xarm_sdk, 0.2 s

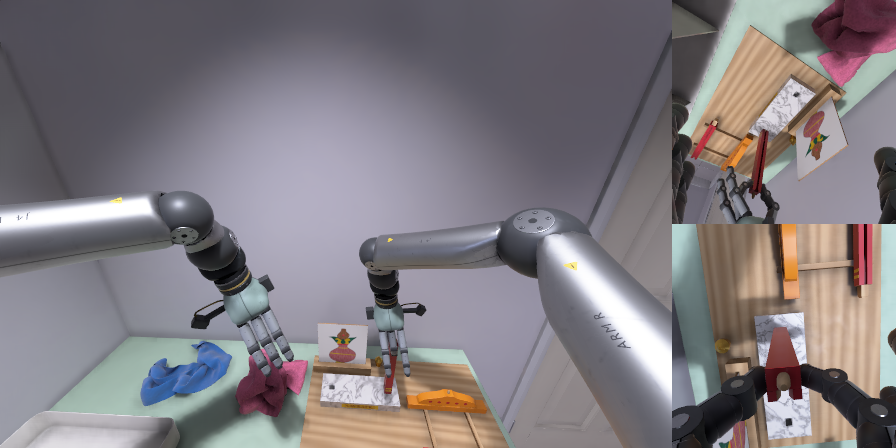R 589 -233 233, -8 -17 -98, -98 20 4, 15, tips 0 -18 144, 23 79 145, 0 15 146, -23 78 144. L 531 82 385, 10 -28 -96, 95 33 0, 126, tips 0 76 145, 23 -74 147, 0 -74 147, -23 -74 147. Base. Camera 148 -12 781, 92 -12 -36, -13 -99 0
right.set_servo_cartesian([589.0, -232.9, 232.6, 177.6, -10.6, -101.4])
right.set_gripper_position(103)
right.move_thumb(0.0, -17.6, 144.0)
right.move_index(23.0, 78.7, 144.6)
right.move_middle(0.0, 15.3, 146.0)
right.move_ring(-23.0, 78.1, 144.4)
left.set_servo_cartesian([531.1, 82.1, 385.4, -180.0, 17.1, 109.1])
left.set_gripper_position(850)
left.move_thumb(0.0, 75.7, 144.9)
left.move_index(23.0, -74.0, 146.6)
left.move_middle(0.0, -74.0, 146.6)
left.move_ring(-23.0, -74.0, 146.6)
base.move(0.0, 0.0, 0.0)

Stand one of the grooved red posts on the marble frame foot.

right.set_servo_cartesian([589.4, -232.6, 230.7, 177.8, -10.5, -101.4])
right.set_gripper_position(2)
right.move_thumb(0.0, 6.5, 132.1)
right.move_index(23.0, 79.2, 144.3)
right.move_middle(0.0, -20.1, 125.3)
right.move_ring(-23.0, 78.2, 144.3)
left.set_servo_cartesian([531.3, 82.3, 385.3, -180.0, 17.0, 109.1])
base.move(-0.1, 0.1, 0.0)
